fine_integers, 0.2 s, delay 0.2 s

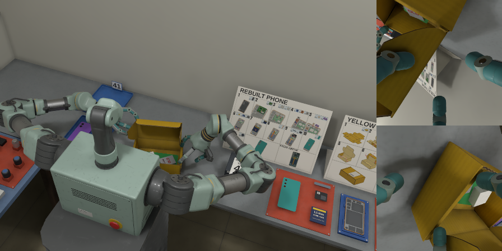R 458 -115 873, -13 47 -87, -24 84 49, 90, tips 0 -52 146, 47 27 146, -45 27 147. L 473 157 933, 23 -83 -50, 36 55 -75, 66, tips 0 42 147, 35 -19 146, -36 -21 146. Base. Camera -597 -425 2151, 68 20 -71, 34 -94 6
45763,-11520,87253,4122,-29470,-7739,9013,0,-5236,14620,4683,2703,14650,-4531,2703,14678,47283,15685,93338,3031,24136,-12892,6633,0,4171,14667,3513,-1941,14581,-3621,-2060,14629,0,0,0

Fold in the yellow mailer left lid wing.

45647,-11485,86169,4062,-29595,-7408,7490,0,-5256,14620,4384,1913,14839,-4667,2074,14744,48814,11015,93380,3021,24140,-12901,7176,0,4192,14669,4013,-2641,14681,-3587,-2078,14636,-2,-4,-3
